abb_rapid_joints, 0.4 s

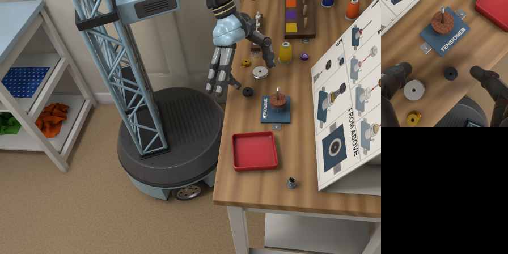R joints 40 23 -24 142 -25 -15 126, 298 -473 81, 20 -45 -87, -94 -34 -3, 97, tips 0 -66 176, 30 124 157, 0 54 178, -30 125 156. Torso joints 523. Camera 74 -1185 767, 1 65 -76, 96 -22 -17
MoveAbsJ [40.0,23.2,-24.3,142.3,-25.2,-14.6,126.3], vmax, fine, tool0;
g_MoveTo 96.6;
Set_thumb [0.0,-66.3,176.0];
Set_index [30.3,124.5,157.3];
Set_middle [0.0,53.7,177.9];
Set_ring [-30.3,125.1,156.4];
Set_torso [523.2];

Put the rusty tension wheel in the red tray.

MoveAbsJ [36.9,33.6,-30.6,140.2,-17.6,-37.4,117.7], vmax, fine, tool0;
g_MoveTo 68.7;
Set_thumb [0.0,-51.7,176.0];
Set_index [30.3,124.2,157.1];
Set_middle [0.0,39.4,178.0];
Set_ring [-30.3,125.8,156.1];
